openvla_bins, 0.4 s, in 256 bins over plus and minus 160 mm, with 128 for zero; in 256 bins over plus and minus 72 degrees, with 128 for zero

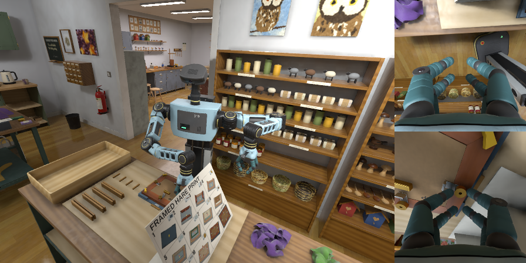R -68 345 969, -7 97 23, 98 11 -15, 22, tips 18 -19 131, 19 19 131, -19 12 128, -19 -12 129. L 254 195 966, -4 90 42, -82 -27 51, 21, tips 18 19 131, 19 -19 131, -19 -19 131, -19 19 131. Base. Camera 787, 4 -91 -42

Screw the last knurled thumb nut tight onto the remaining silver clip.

130 124 126 129 117 123 50 128 128 128 128 128 128 128 130 129 128 126 129 128 128 128 128 128 128 48 128 128 128 128 128 128 128 128 128 128 128 128 128 128 128
